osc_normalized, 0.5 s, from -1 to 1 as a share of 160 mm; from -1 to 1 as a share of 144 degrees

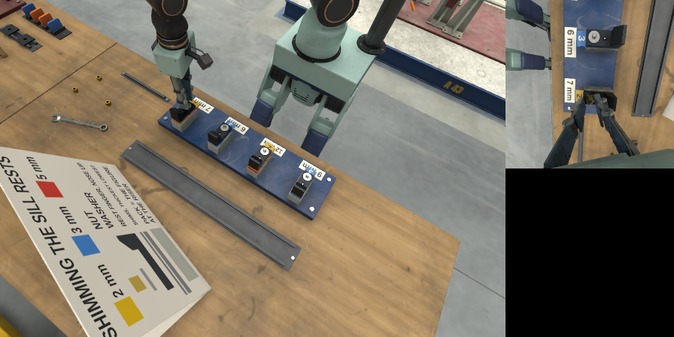R 395 -209 103, -1 0 -100, 95 32 -1, 22. Base. Camera 752 194 689, -43 -20 -88, -55 83 8

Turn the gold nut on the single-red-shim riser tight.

[0.002, 0.002, 0.002, -0.001, -0.001, 0.004, 0.88, 0.000, 0.000, 0.000]
